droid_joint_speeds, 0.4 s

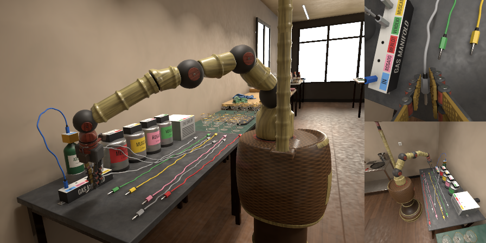R joints -47 46 45 24 -21 64 -48, 638 520 850, 26 -19 -95, -94 -25 -21, 16. Torso joints 209. Base. Camera -141 1105 1265, 50 -84 -21, -87 -50 -6

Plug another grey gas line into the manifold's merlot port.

[-0.28, -0.46, 0.36, 0.29, -1.06, -0.02, 0.14, 1.00, 0.000, 0.000, 0.000, 0.000]
